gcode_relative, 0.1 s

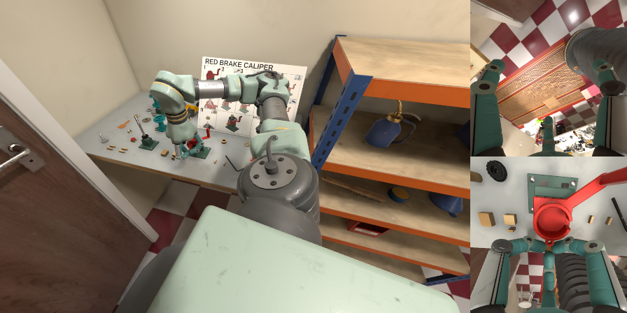R 370 -430 59, 0 -1 -100, -94 34 0, 8, tips 0 -13 133, 10 7 133, -9 5 131. L 327 356 243, 0 0 -100, 0 -100 0, 142, tips 0 82 147, 71 -41 147, -71 -41 147. Base. Head -68 46. Camera 54 -90 502, 26 -64 -73, -93 -37 0

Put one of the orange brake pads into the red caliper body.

T1 G91 G1 X0.1 Y-0.5 Z-0.1 A0.0 B0.0 C0.0 S4.0
